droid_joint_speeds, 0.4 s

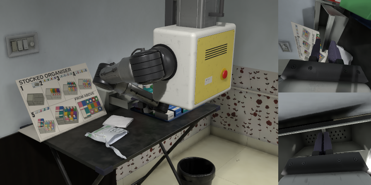R joints 68 31 -81 54 61 -50 30, 742 -299 816, 50 0 -87, 1 -100 0, 2. L joints 72 -15 -128 93 2 -111 38, 432 -139 845, 99 1 -14, -14 -1 -99, 24. Torso joints 312. Base. Camera -679 1087 1467, 63 -71 -33, -75 -66 -1

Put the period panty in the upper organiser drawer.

[0.00, 0.00, 0.00, 0.00, 0.00, 0.00, 0.00, 0.96, 0.15, -0.01, 0.17, 0.14, 0.50, -0.16, 0.40, 0.32, -0.002, 0.000, 0.000, 0.000]
